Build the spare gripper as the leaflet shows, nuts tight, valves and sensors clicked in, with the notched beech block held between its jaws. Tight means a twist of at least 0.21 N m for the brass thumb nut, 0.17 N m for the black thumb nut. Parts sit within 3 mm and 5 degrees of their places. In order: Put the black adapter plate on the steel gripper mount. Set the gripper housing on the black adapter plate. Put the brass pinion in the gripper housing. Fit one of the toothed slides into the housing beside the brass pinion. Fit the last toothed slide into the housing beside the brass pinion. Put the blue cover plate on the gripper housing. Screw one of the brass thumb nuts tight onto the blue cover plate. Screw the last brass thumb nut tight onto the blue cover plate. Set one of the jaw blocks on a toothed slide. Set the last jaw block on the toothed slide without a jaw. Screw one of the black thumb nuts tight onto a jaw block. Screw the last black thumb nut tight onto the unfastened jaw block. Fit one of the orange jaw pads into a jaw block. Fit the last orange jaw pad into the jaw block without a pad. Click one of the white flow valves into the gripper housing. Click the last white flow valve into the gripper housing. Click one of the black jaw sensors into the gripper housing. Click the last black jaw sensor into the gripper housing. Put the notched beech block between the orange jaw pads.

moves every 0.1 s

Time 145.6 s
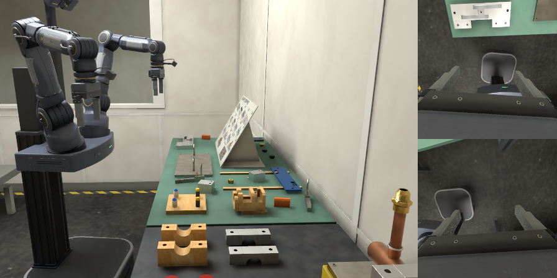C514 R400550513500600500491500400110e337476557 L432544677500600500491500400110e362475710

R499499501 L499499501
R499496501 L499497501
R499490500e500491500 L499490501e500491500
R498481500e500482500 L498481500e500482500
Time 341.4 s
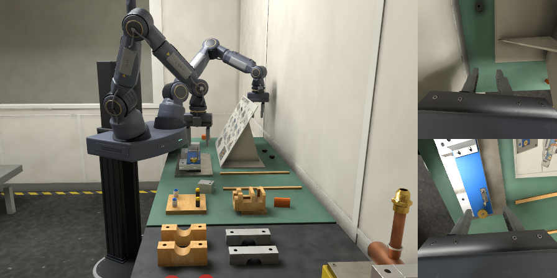C514 R487585569500600500599500490062e435470549 L561574677500600500401500511035e501485716

R510506434499507500500
R510507433499508500512
R510507434499508500500
R509506436500507499500
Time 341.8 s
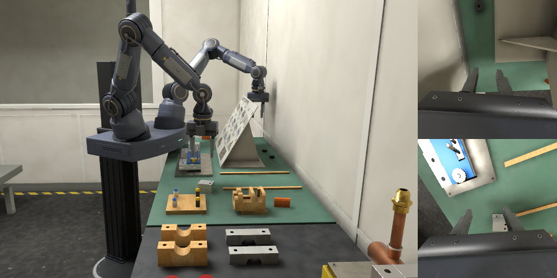C514 R491588542500600500598501479062e435476540 L561574677500600500401500511035e501485716

R508505445500506499500
R506505455499505500500
R504508470499503500500
R502510483499502500500
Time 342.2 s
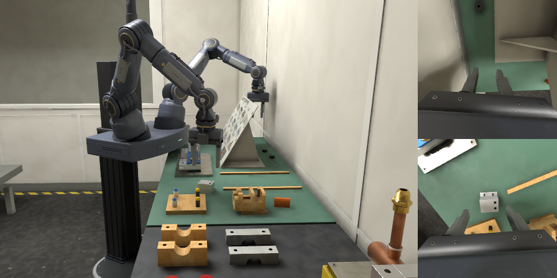C514 R495591519500600500596501472074e436482534 L561574677500600500401500511035e501485716

R501507493
hold
R499499500500500499500
hold
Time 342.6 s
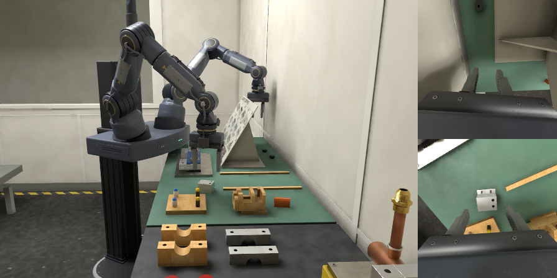C514 R495593517500600500596500471074e437483533 L561574677500600500401500511035e501485716

hold
R499511501
R499523501
R499531501
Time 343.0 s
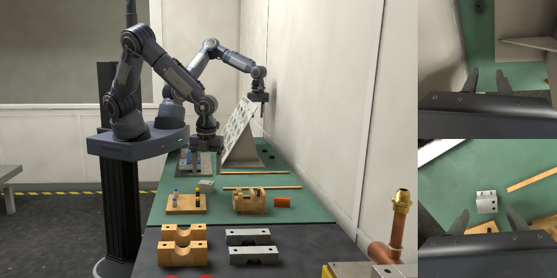C514 R495595518500600500596500471074e439485531 L561574677500600500401500511035e501485716

R499530500
R499525500
R499518500
R499510500
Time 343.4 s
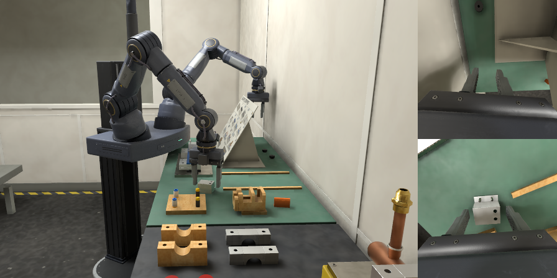C514 R495607518500600500596500471074e444491529 L561574677500600500401500511035e501485716

hold
hold
hold
R499499501500500500460
R499499501500500500460
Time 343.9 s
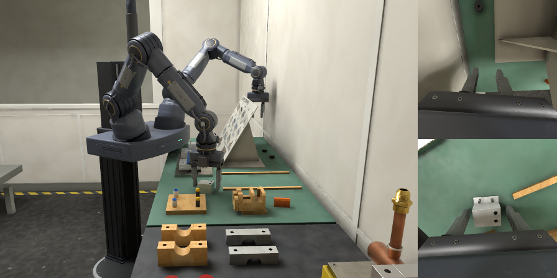C514 R495609518500600500596500471074e444491529 L561574677500600500401500511035e501485716

R499499500500500500460
R499500500500500500460
R499500500500500500460
R499500500500500500490
R499500500500500500490
R499500500500500500490
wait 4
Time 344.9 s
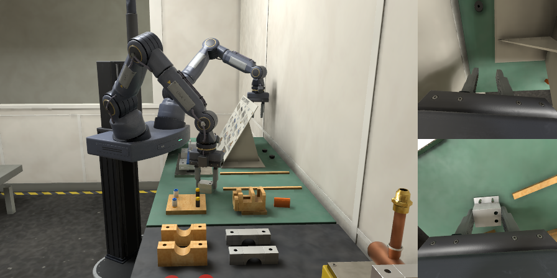C514 R495609518500600500596500471050e444491529 L561574677500600500401500511035e501485716

R499488500
R499473500
R500456501
R498445503
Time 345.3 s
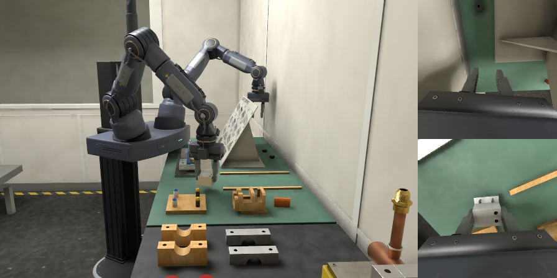C514 R495602518500600500596500471050e440486531 L561574677500600500401500511035e501485716

R496442515500498500500
R492448529500495500500
R488469546500492500500
R486485558500490500500
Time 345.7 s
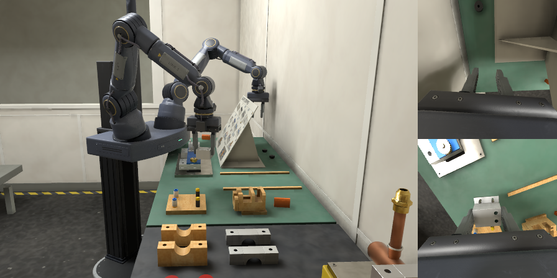C514 R493580529501600500597499477050e430474539 L561574677500600500401500511035e501485716

R484497564500489501500
R484499565500489500500
R483499564500490500500
R484499560501490500500
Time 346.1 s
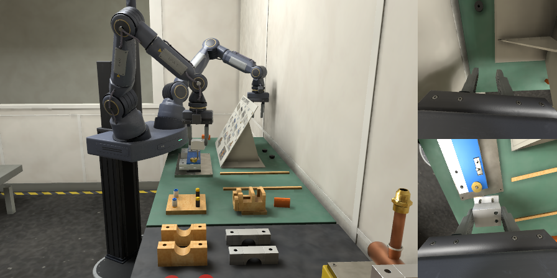C514 R486579555500600499600500492050e427469547 L561574677500600500401500511035e501485716

R487500552501491500500
R489501542501493500500
R492505528501495500500
R495509516
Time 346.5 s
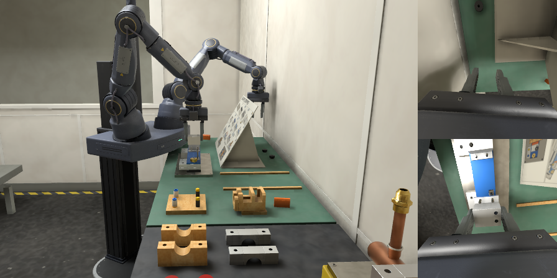C514 R482580573500600500600500502050e429467551 L561574677500600500401500511035e501485716

R498507506
R499503501500500500500
hold
hold
hold
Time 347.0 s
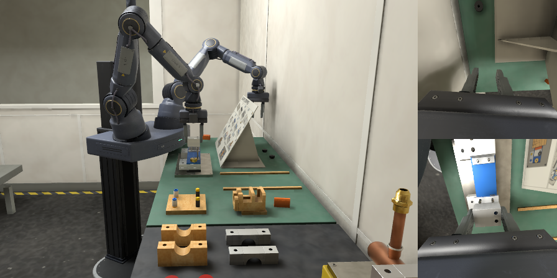C514 R482582574500600500600500503050e431468551 L561574677500600500401500511035e501485716

R498500500
R498502500
R498504500
R499505500
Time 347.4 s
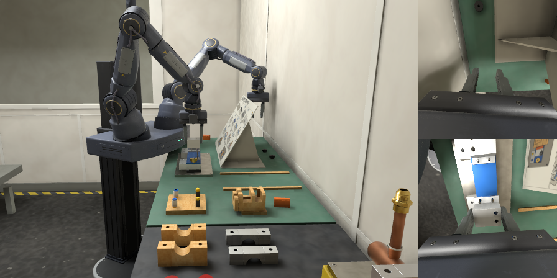C514 R482584574500600500600500503050e432468551 L561574677500600500401500511035e501485716

R499505499
R499504499
R499504499
R499504500
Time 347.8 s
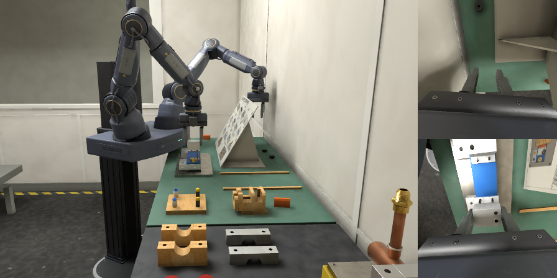C514 R482586574500600500600500503050e434469551 L561574677500600500401500511035e501485716

R499504500
R499504500
R499505500
R499505500
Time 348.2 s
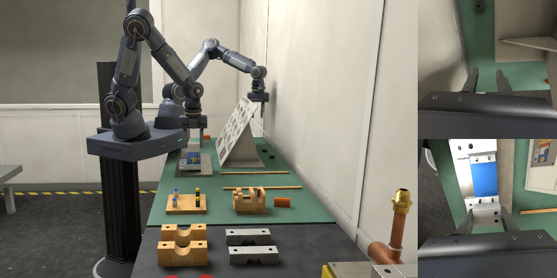C514 R482588574500600500600500503050e436470551 L561574677500600500401500511035e501485716

R499504500499499500500
R498504500
R498504500500500500500
R499504499
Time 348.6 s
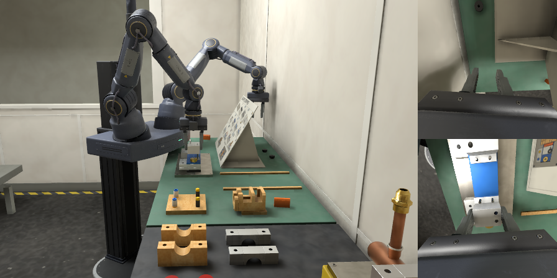C514 R482590574500600499600500503050e438471551 L561574677500600500401500511035e501485716

R499504499
R499504500
R498505500
R499505500
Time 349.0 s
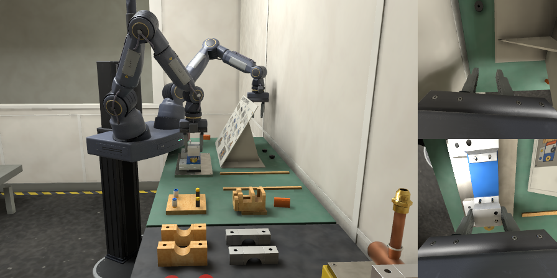C514 R482592574500600499600500503050e439471551 L561574677500600500401500511035e501485716

R499505500
R499504500
R498504500
R498504500
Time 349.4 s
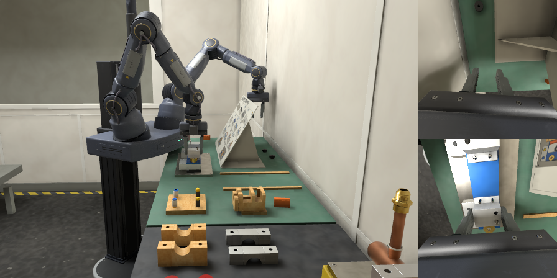C514 R482595574500600499600500503050e441472551 L561574677500600500401500511035e501485716

R499504500
R499504500
hold
R499499500
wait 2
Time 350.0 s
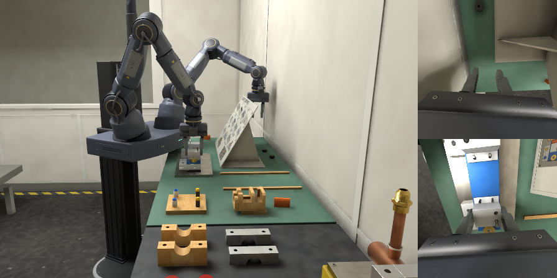C514 R482596574500600499600500503050e443473552 L561574677500600500401500511035e501485716

hold
hold
hold
R499500499500500500514
R499500499500500500512
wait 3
R498499500
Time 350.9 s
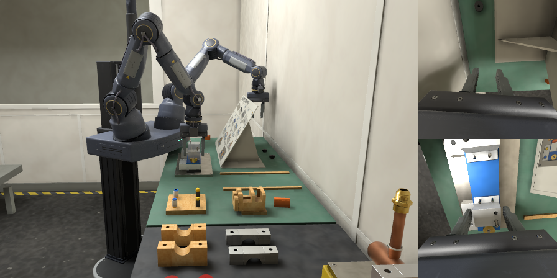C514 R482596574500600499600500503062e443473551 L561574677500600500401500511035e501485716

hold
hold
hold
R499488500 L500505490500495500500
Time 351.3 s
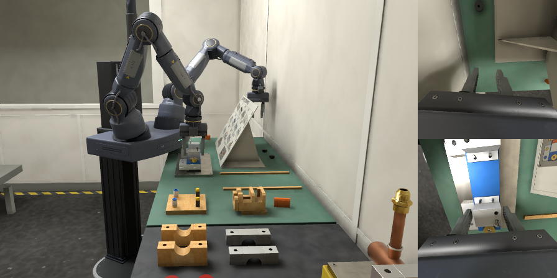C514 R482596574500600499600500503062e443473552 L561575677500600500401500510035e501485716

R499476496500501500500 L502511478500489500500
R500474479500507500500 L504519464500481500500
R501480459500514500500 L506524455500476500514
R502484444500519500500 L506528449500474500500
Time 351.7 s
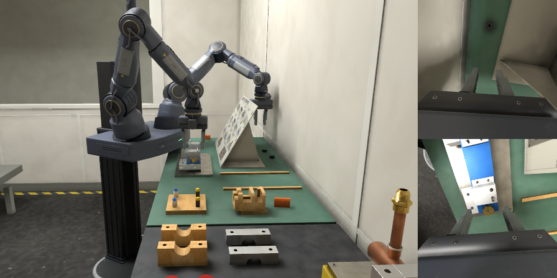C514 R482586563500600499600500490062e433470549 L564583661499600500402499482035e510490710

R502485437500522500500 L506528450500474499500
R501485435500523500500 L505524456500476499500
R501485435500523499500 L504519464500480499500e522517475
R501485435500523500500 L503514473500485500500
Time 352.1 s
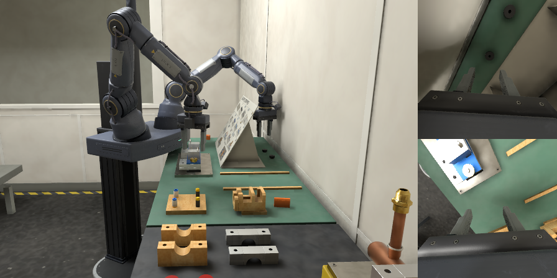C514 R483580537500600500591500459062e425470544 L566593644500600500412500453049e521496698

R502486439500521500500 L502509482500490500500
R502487446500518500500 L501505491
R501490456499515500500
R500492468499512500500
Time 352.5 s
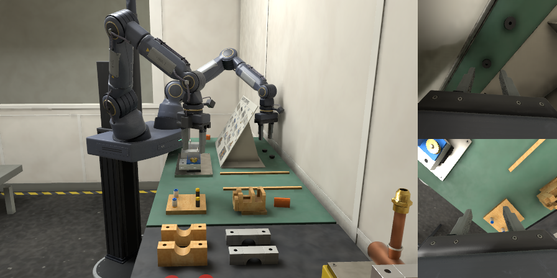C514 R484576518500600500580500440062e424472540 L567595641500600501415500447049e524499695

R500495478499508500500
R500497489
R499499496500501500500
R499499500
